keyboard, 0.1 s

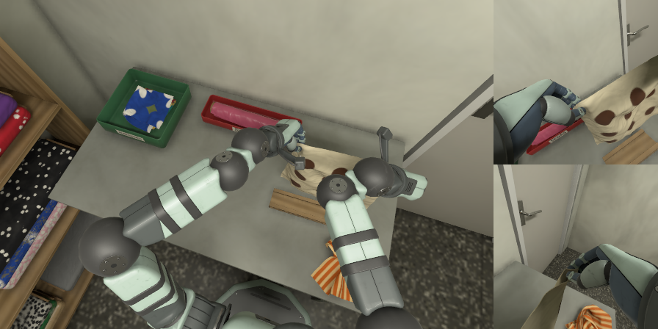R 349 626 251, 20 85 48, 92 0 -38, 0, tips 12 37 103, 17 46 105, 3 45 104, -11 42 102. L 122 624 329, 43 90 -6, -34 10 -94, 0, tips 13 -35 103, 17 -47 105, 3 -48 104, -10 -44 102. Base. Camera 957, -1 91 41, 100 1 0

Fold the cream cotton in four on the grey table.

-
